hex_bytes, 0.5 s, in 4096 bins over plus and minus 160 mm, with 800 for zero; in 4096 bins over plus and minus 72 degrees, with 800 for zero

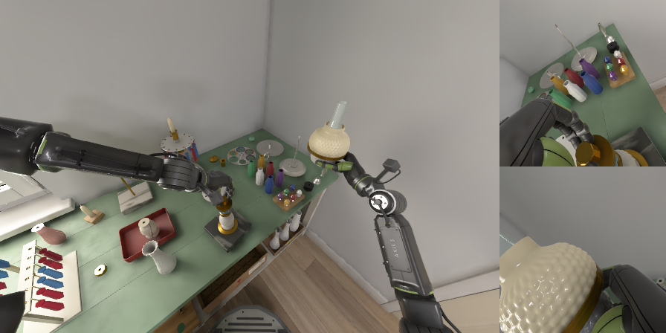R 259 374 453, -82 11 57, 57 0 82, 72, tips 15 5 124, 23 91 126, 6 93 125, -10 43 56, -22 41 51. L -88 459 330, 0 100 -1, -60 0 -80, 20, tips 16 -28 124, 24 -63 125, 6 -64 125, -10 -42 57, -22 -42 51. Base. Head 1 43. Camera 665, 0 68 73, 100 0 0

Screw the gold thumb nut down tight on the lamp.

7FD8047F78008008006938008008008008008008008008008008008008008008008137F57F27F67FBAABF157F480480C800800800800800800800800800800800800800800800800800
